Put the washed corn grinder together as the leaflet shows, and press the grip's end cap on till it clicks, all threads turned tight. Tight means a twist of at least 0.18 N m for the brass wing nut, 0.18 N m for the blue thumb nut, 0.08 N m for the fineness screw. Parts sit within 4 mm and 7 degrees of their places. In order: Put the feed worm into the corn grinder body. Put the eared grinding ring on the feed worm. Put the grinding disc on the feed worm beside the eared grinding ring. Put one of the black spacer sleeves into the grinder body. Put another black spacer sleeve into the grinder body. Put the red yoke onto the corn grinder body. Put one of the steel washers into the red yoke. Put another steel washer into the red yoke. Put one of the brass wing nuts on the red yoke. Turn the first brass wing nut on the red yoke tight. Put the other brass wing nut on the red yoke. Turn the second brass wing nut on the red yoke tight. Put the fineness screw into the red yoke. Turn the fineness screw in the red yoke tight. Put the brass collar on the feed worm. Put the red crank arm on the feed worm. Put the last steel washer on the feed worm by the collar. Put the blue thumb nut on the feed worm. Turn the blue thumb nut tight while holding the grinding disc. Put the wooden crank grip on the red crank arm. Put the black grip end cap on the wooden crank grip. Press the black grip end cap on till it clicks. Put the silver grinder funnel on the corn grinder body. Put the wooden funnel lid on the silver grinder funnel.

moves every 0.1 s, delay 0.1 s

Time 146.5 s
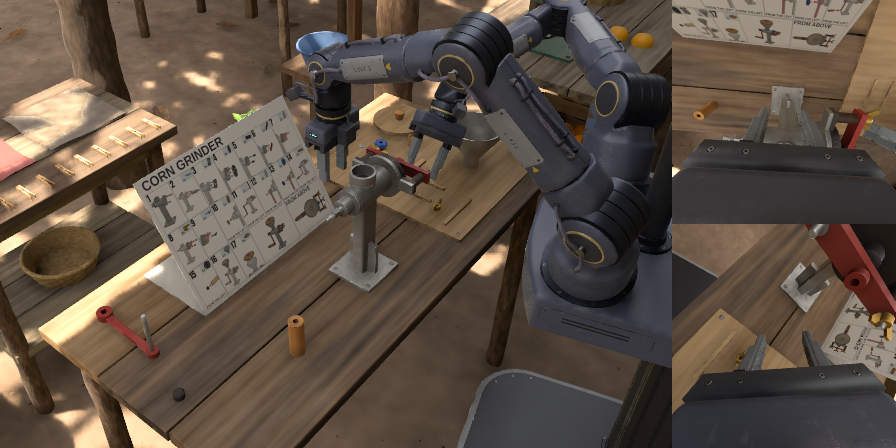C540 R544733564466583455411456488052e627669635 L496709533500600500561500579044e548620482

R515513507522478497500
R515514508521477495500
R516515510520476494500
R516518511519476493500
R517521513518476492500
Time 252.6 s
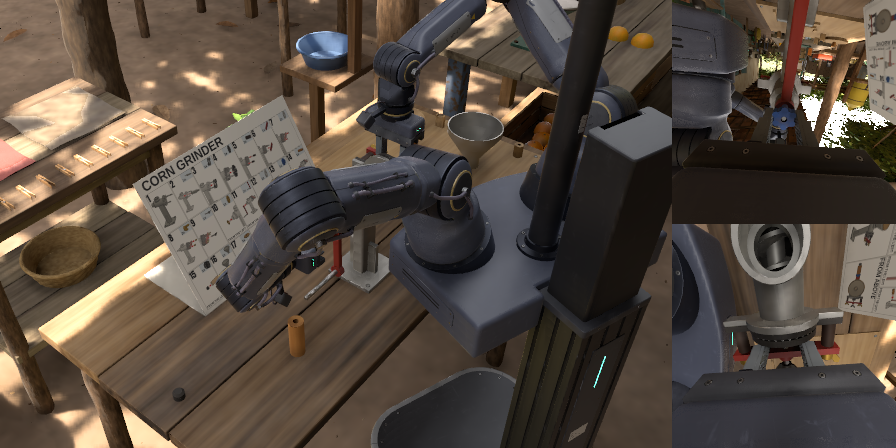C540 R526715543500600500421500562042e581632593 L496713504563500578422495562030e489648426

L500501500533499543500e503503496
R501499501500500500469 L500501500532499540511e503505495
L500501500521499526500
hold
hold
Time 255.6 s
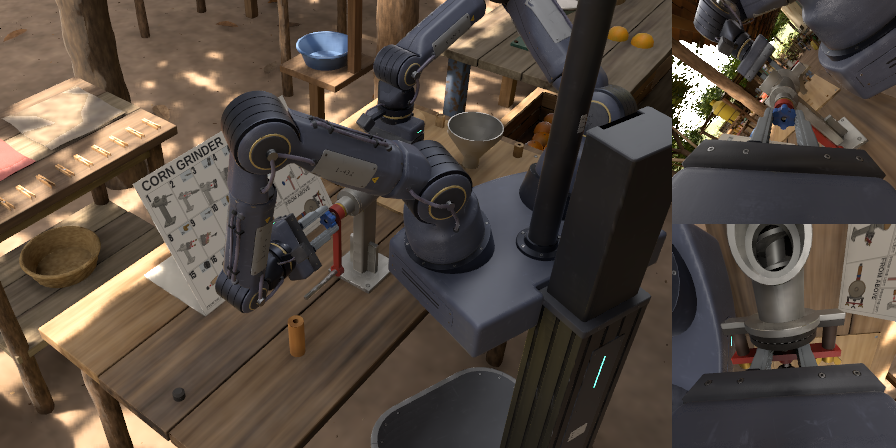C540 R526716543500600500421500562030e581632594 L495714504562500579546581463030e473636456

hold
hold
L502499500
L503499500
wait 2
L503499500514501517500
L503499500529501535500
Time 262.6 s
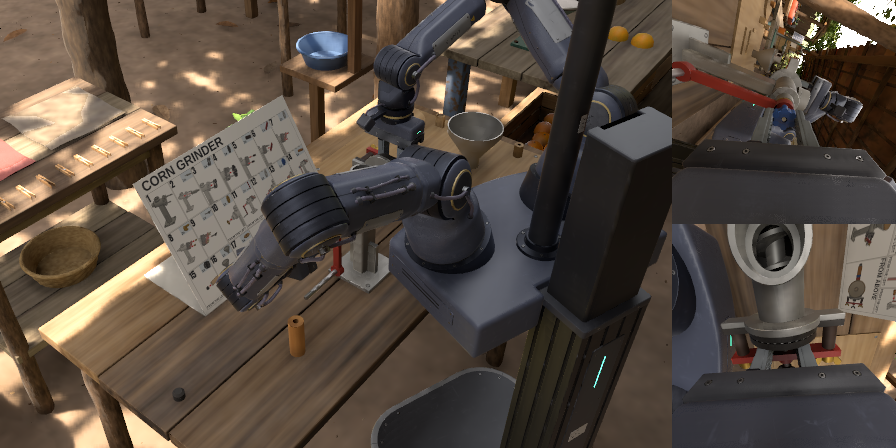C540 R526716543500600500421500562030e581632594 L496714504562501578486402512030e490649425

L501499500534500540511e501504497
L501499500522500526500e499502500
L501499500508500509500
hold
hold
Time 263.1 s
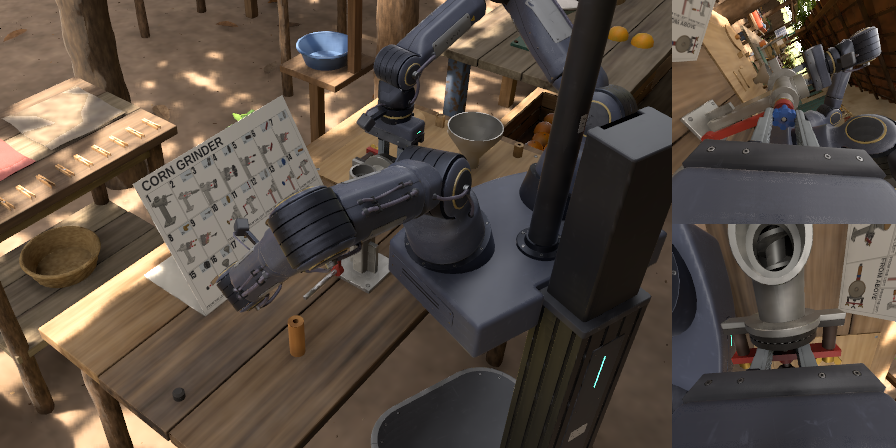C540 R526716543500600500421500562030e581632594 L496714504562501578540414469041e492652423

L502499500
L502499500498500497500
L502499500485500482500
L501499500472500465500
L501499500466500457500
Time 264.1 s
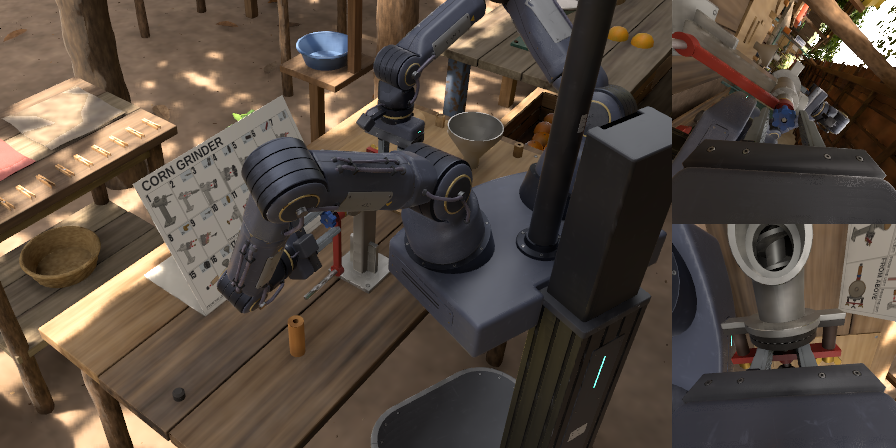C540 R526716543500600500421500562030e581632594 L496714505562500579453420537041e482642438

L501499499465500456500
L501499500465500456500
L502499500465500456500e491496517
L502500500465500456500
L502500500465500456500
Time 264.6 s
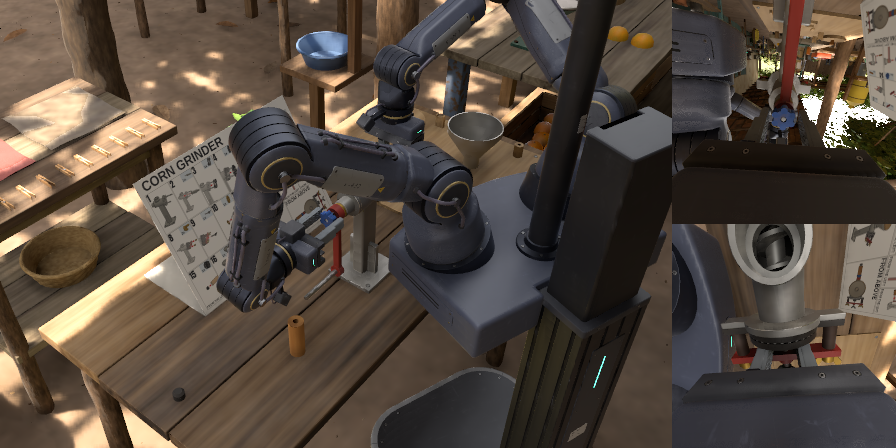C540 R526716543500600500421500562030e581632594 L495713505562500579422513561041e477637448

L501499500465500456500
L502499500466500457500
L502499500465500455500e493499516
L502499500464500455500
L501499499464500455500
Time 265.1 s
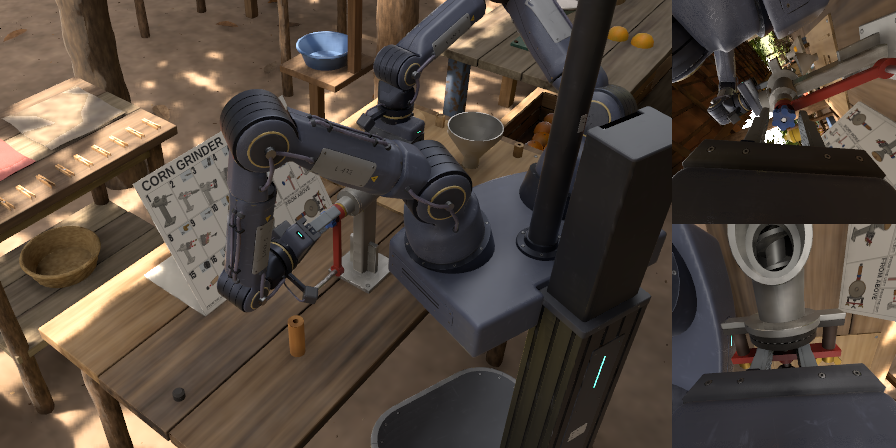C540 R526716543500600500421500562030e581632594 L496714505562500579469592525041e472636458

L501499500465500457500
L502500500467500459460e494501515
L502500500480500474500
L502499499492500490500
hold
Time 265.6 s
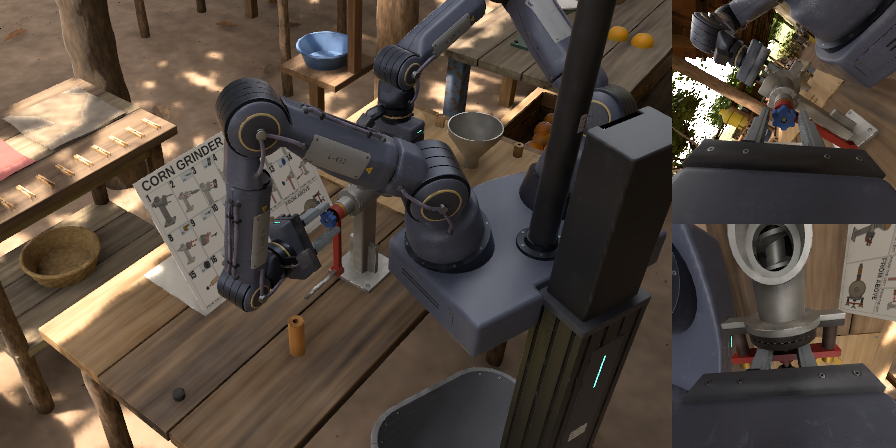C540 R526716543500600500421500562030e581632594 L496714505562500579539587469041e469636466

hold
hold
hold
hold
L501499500516500519500
L501499500531501538500
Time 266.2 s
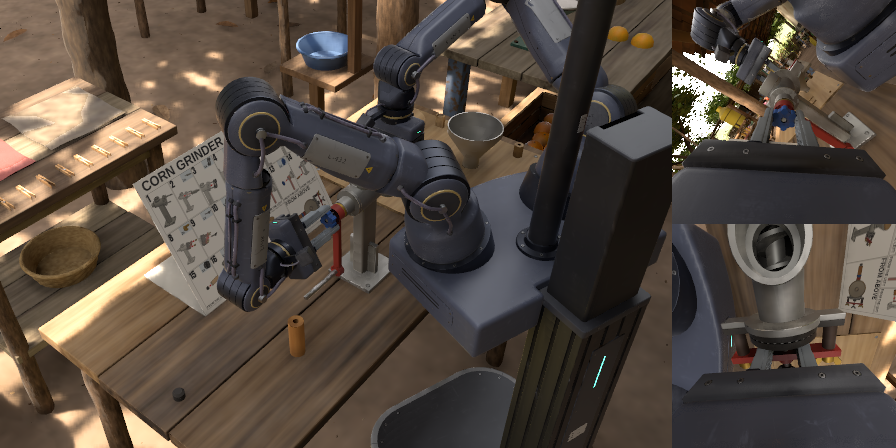C540 R526716543500600500421500562030e581632594 L496714504562500579537588471030e470636465

L501499500536500546500
L501499500537500545500e507502479
L501499500537500546500
L501499500538500547500
L501499500537500545500
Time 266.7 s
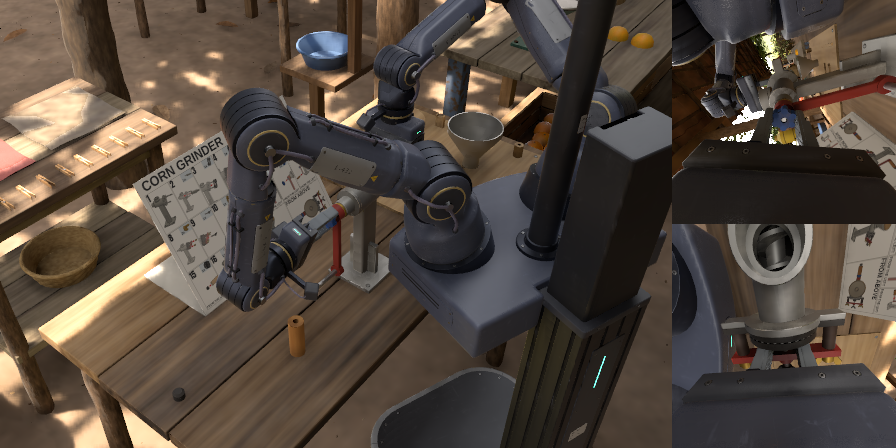C540 R526716543500600500421500562030e581632594 L496714505562501578463589528030e473636457

L501499500537499545500e508504479
L501499500538499546500
L501499500537500546500
L501499500537500545500e509506479
L501499500537499546500
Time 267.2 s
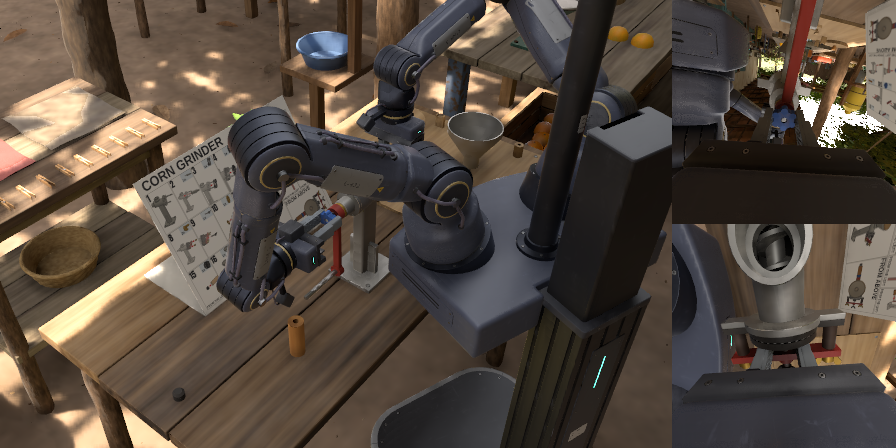C540 R526716543500600500421500562030e581632594 L496714505562501578422500562030e477638447

L501499500538499547500
L501499500538499546500e512511476
L501499500538500546500
L501499500537500545500
L502499500538500546500e514517474
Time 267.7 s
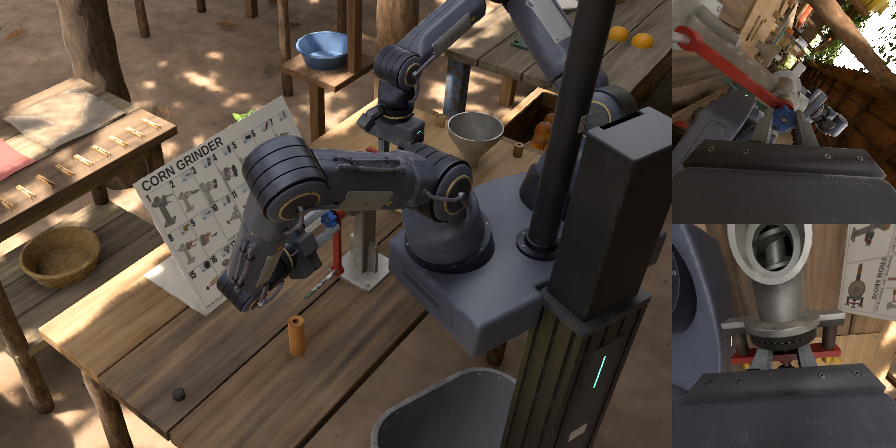C540 R526716543500600500421500562030e581632594 L496714505562501578464411529030e483642436

L502499500538500546500
L502499500538500545500
L501499500538500545500e514520479
L501499500537500545500e507512489
L501499500535500543511e504507494
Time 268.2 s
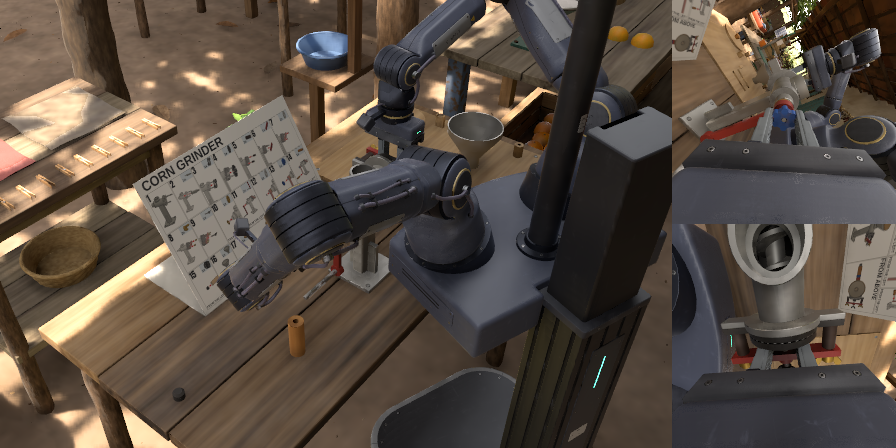C540 R526716543500600500421500562030e581632594 L496714505562501578546418464030e491651423

L501499500523500528500e501504497
hold
hold
L502500500498500496500
L502499500485500481500
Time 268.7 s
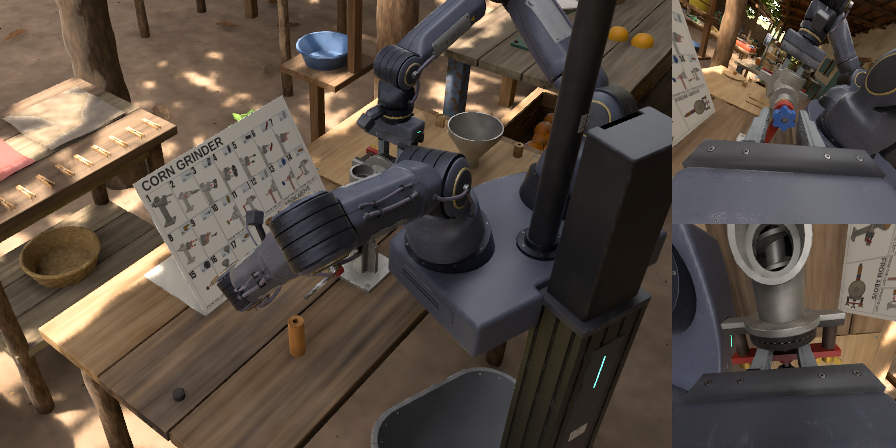C540 R526716543500600500421500562030e581632594 L496714505562500578572459443041e492653422

L501499500471500464500
L501499500464500455500
L501499500464500455500
L502499500463500455500
L502499500464500455500
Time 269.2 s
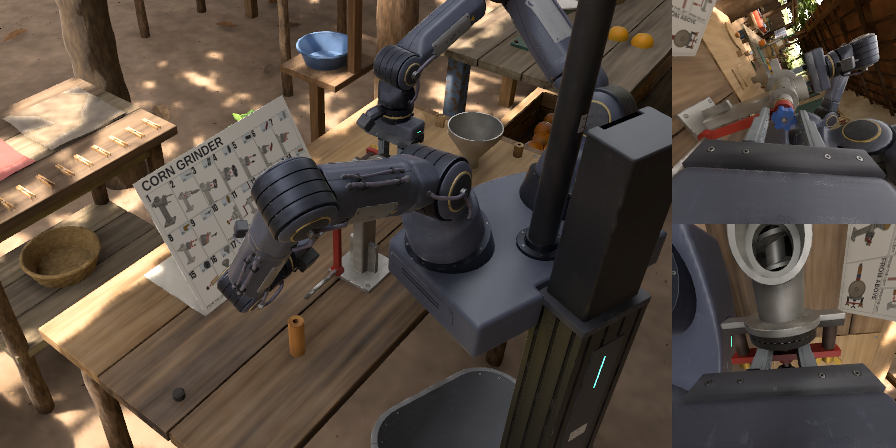C540 R526716543500600500421500562030e581632594 L496714505562500578527406478041e485645432

L502499500464500454500e488491520
L501500500463500454500
L501499499463500454500
L501499499464500455500
L502499500464500455500
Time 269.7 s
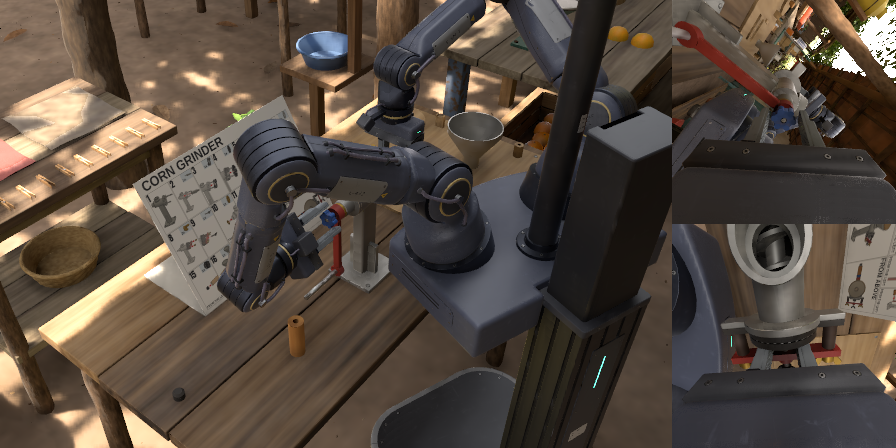C540 R526716543500600500421500562030e581632594 L496714505562500579448426541041e478639444

L502500500464500455500e492497517
L502499500464500454500
L501499500464500454500
L502499500464500454500
L502499500463500454500
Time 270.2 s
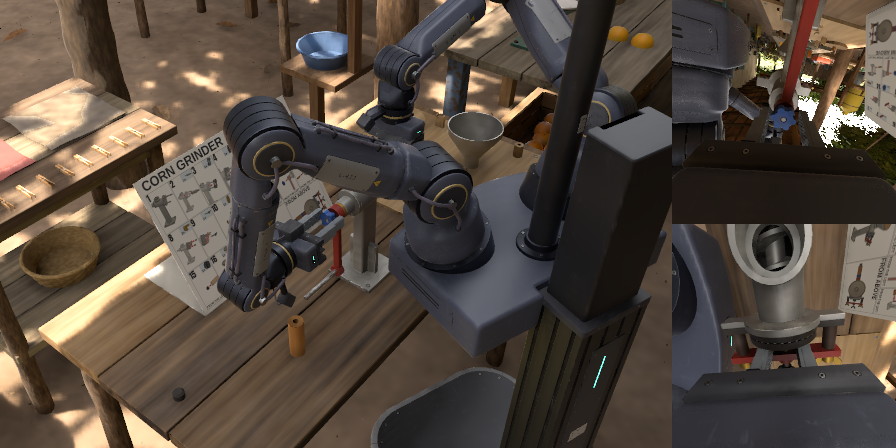C540 R526716543500600500421500562030e581632594 L496714505562500578424524560041e474637454

L502500500463500454500
L501499500464500454500e493500516
L501499499464500455500
L502499499463500454500
L502500500464500455500
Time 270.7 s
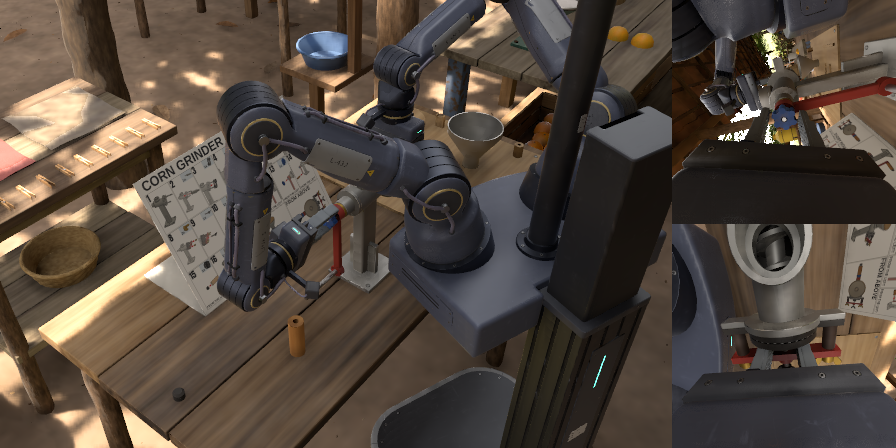C540 R526716543500600500421500562030e581632594 L496713505562500579490599508041e469636467

L502500500463500454500
L501499500463500453500e494503519
L501499500466500457460
L502499500479500473500
L502499500492500490500
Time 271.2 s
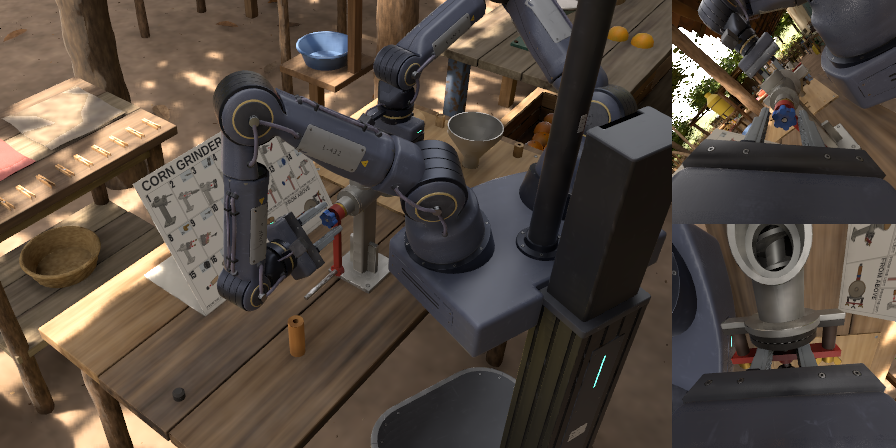C540 R526716543500600500421500562030e581632594 L496714505562500579558567454041e467637475

hold
hold
hold
hold
hold
L501499500516500520500
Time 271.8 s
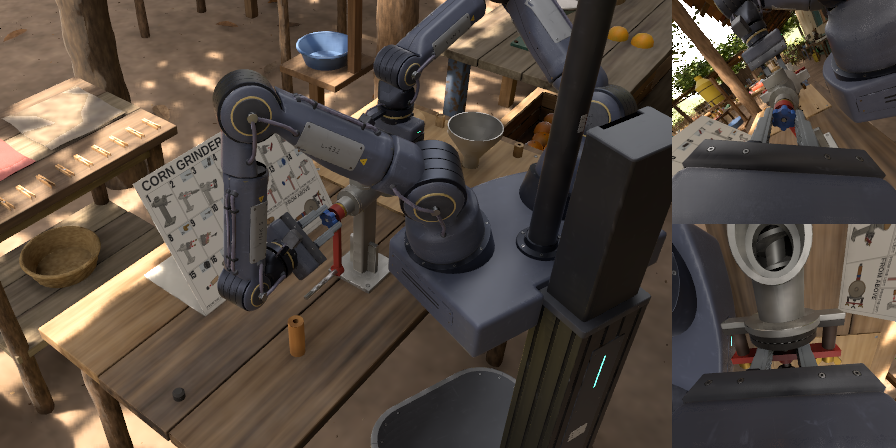C540 R526716543500600500421500562030e581632594 L496714505562500579564558450031e466638476

L501499500531500539500
L501499500537500547500
L501499500538500547500e507498477
L501499500537500546500
L501499500538499547500
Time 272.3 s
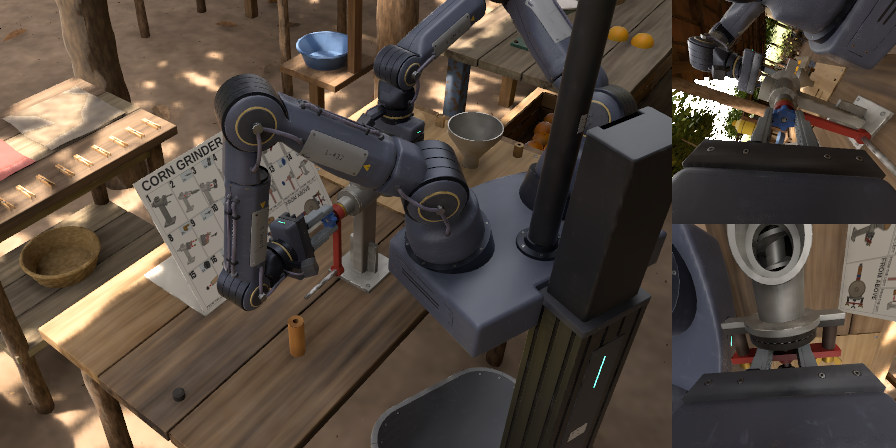C540 R526716543500600500421500562030e581632594 L496714505563500578503600497031e470636466

L501499500538499547500
L501499500538500547500
L501499500538500547500e507502478
L501499500538499547500
L501499500538499546500
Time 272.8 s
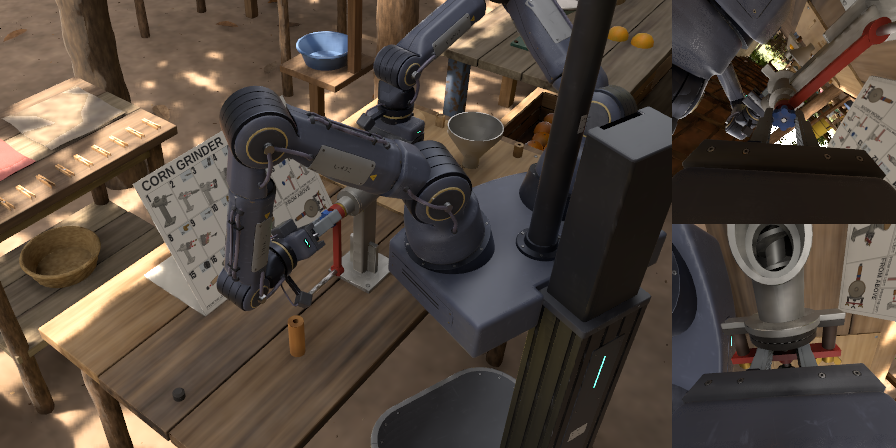C540 R526716543500600500421500562030e581632594 L496714505563500578436558551030e472636458

L501499500537500546500
L501499500538499547500
L501499500538499546500e509506478
L501499500537499546500
L501499500537499546500
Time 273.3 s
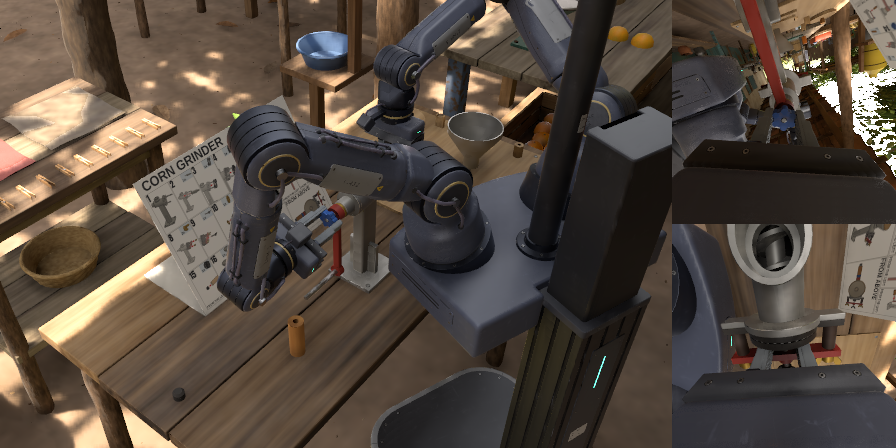C540 R526716543500600500421500562030e581632594 L496714505563500578431452555030e477638448

L501499500538500546500e511510476
L501499500538500546500
L501499500539499547500
L501499500538499546500
L501499500538500546500
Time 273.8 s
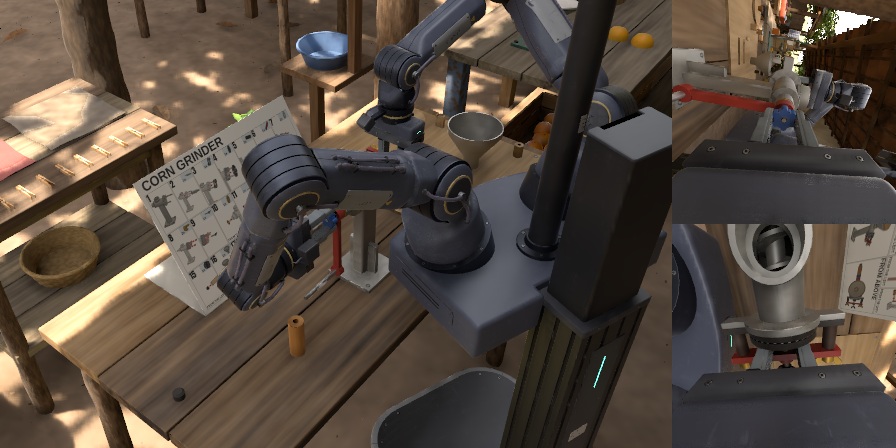C540 R526716543500600500421500562030e581632594 L496714505562501578503400499030e483642436

L501499500539500547500e516520473
L501499500538500547500
L501499500538500547500
L501499500538500547500e513519482
L501499500535500543511
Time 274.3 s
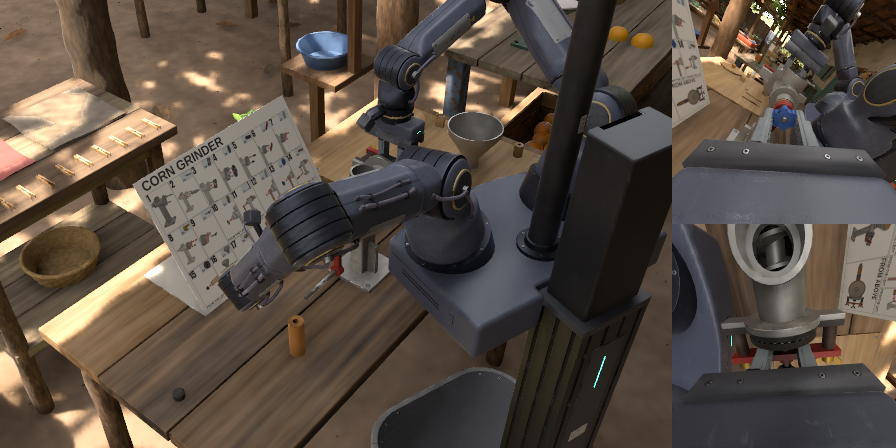C540 R526716543500600500421500562030e581632594 L496714505562500578571459443030e492652423

L501499500523500527500
hold
L501499500501499501500
L501499500497499497500
L502499500485500481500
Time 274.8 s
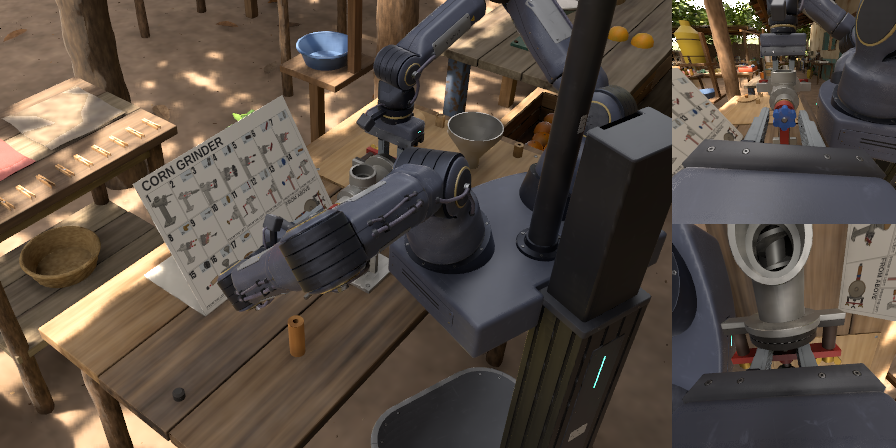C540 R526716543500600500421500562030e581632594 L496714505562500578578510438041e495657418

L502500500472500464500
L501500500465500455500
L501499500464500455500
L501499500463501454500
L502499500463500454500
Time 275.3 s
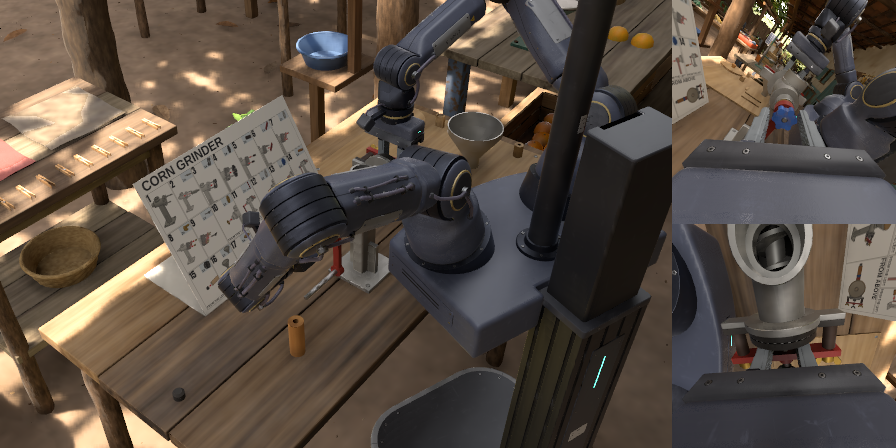C540 R526716543500600500421500562030e581632594 L496714505562500579561437452041e488648428

L501499500463500454500
L502499500464500455500
L501499500464500455500
L502499500464500454500
L502500500464500455500e490495518
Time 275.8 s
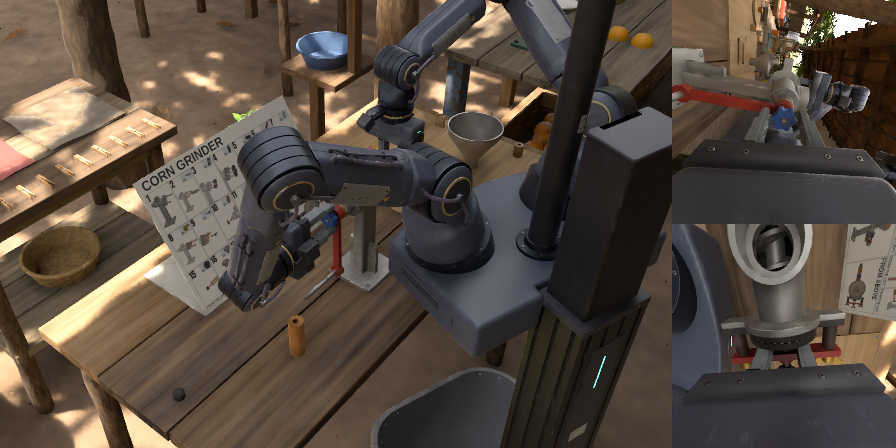C540 R526716543500600500421500562030e581632594 L496713505562500579484402513041e480640441

L502500500463500454500
L501499499464500454500
L501499499463500453500
L501499500464500454500
L502499500464500455500e493498517
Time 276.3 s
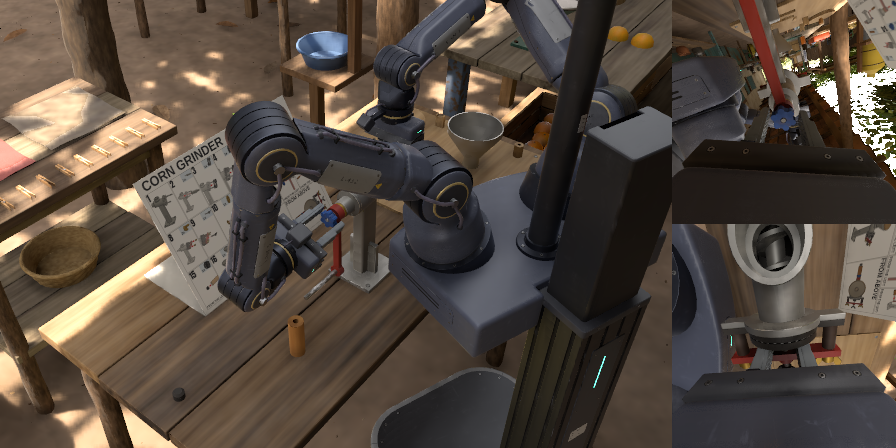C540 R526716543500600500421500562030e581632594 L496714505562500579424473559041e475637452

L502499500463500454500
L502499500463500454500
L502500500464500454500
L502499500464500453500
L501499500463500454500e494501517
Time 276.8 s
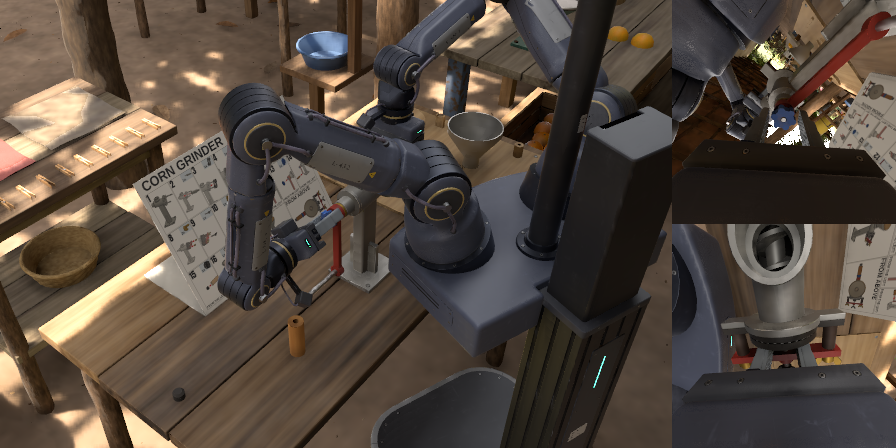C540 R526716543500600500421500562030e581632594 L496714505562500579446572543041e471636462

L501499500463500455500
L502500499464500455500
L502499500466500456460
L501499500479500473500
L501499500492500491500
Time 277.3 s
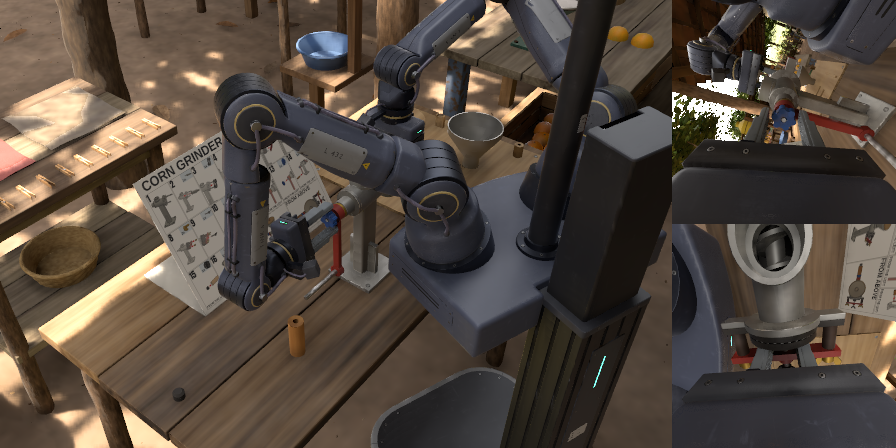C540 R526716543500600500421500562030e581632594 L496713505562500579529593477040e467637473

hold
L502499499
hold
hold
hold
L501499500514500517500
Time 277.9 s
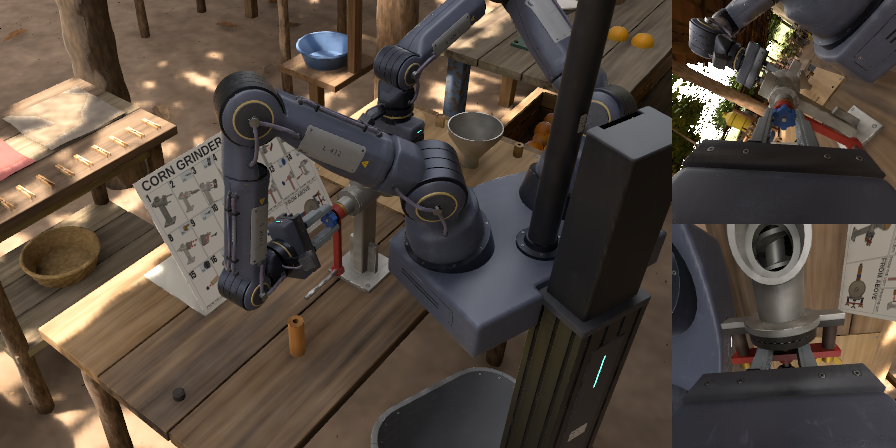C540 R526716543500600500421500562030e581632594 L496714505562500579532591474031e467637473

L501499500528500535500
L501499500533500542500
L501499500533500542500e506499479
L501499500534500543500
L501499500534500542500
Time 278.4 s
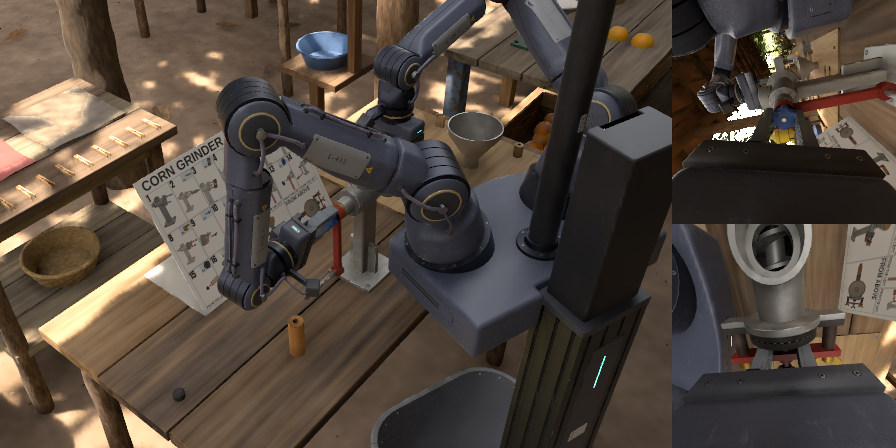C540 R526716543500600500421500562030e581632594 L496714505562500578469592524031e469636466

L501500500534500542500
L501500500535500543500
L501500500534500543500
L501500500534499542500e507503480
L501500500534499542500
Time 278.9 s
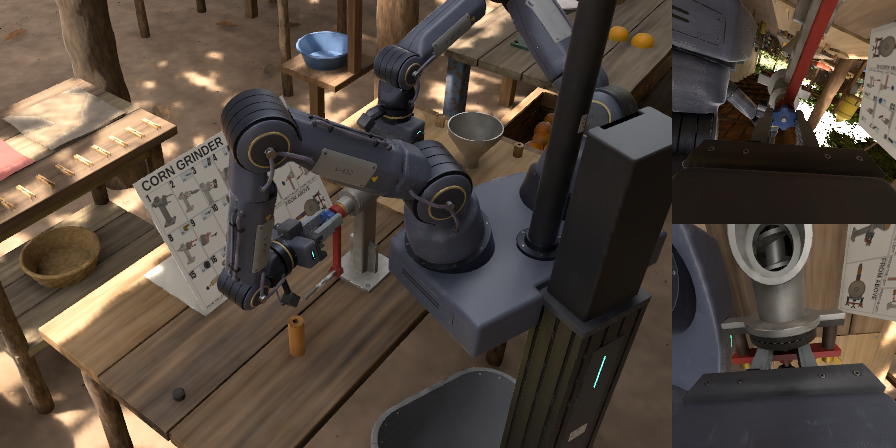C540 R526716543500600500421500562030e581632594 L496713505563500578423517562031e473636457

L501500500534499542500
L501500501533499541500
L500500501535499543500
L500500501535499543500e509507478
L500500501534499542500
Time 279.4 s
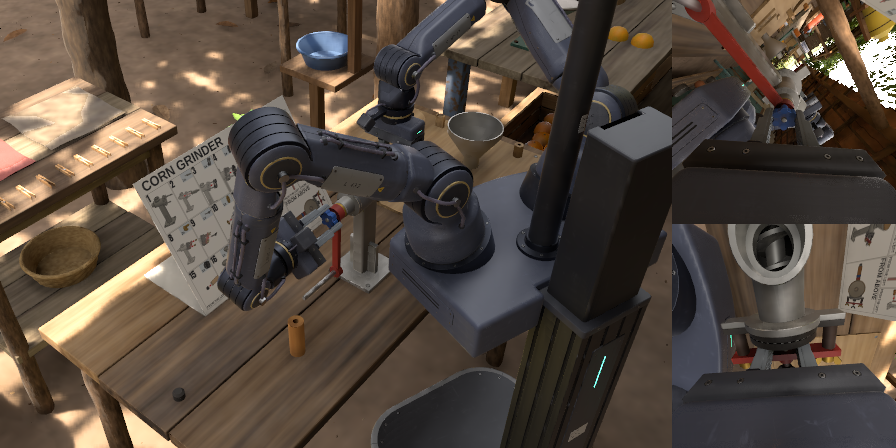C540 R526716543500600500421500562030e581632594 L496713505563500578448426542031e477638448

L500500501534499542500
L500499501535499542500
L500499501535499542500
L501499501532499539500
L501499501521499526500e509509484
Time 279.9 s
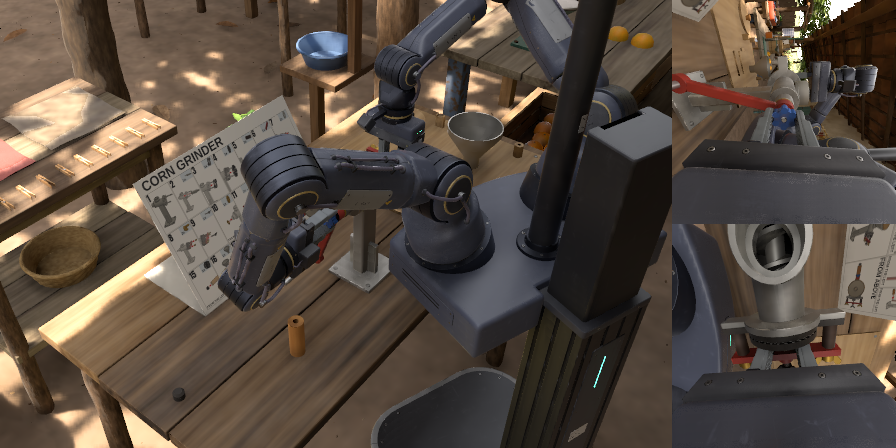C540 R526716543499600500421499562030e581632593 L496714505562500578519403485031e482642437

L501498501509500511500
hold
L501499500
L501499500502500501500
L501499500508500509500
L501499500513500516500
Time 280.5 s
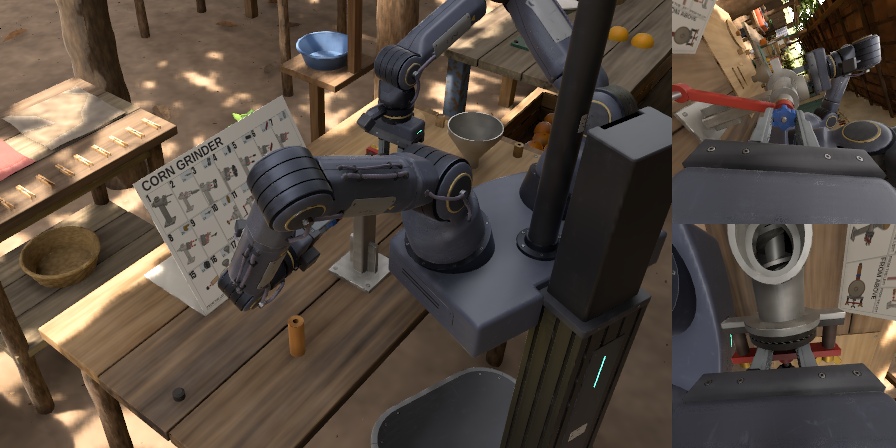C540 R526715543500600500421500562030e581632594 L496714505562500578535410473031e484644433

L501499500511500513500
hold
hold
R501500500499500499513
hold
